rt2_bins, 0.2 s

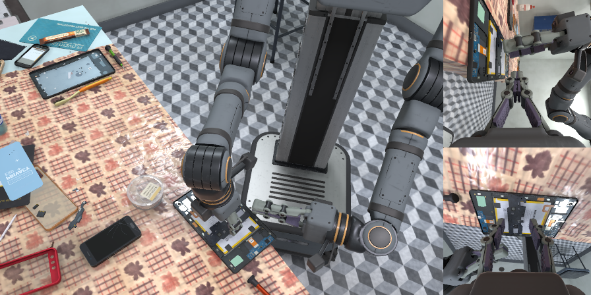R 529 -215 42, -17 12 -98, -57 -82 0, 50. L 495 -145 55, -14 -99 -9, -1 -9 100, 0. Camera 909 -164 756, -62 -10 -78, -20 98 3

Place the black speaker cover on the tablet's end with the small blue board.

0 128 128 119 128 128 128 127 128 128 128 128 128 128 255
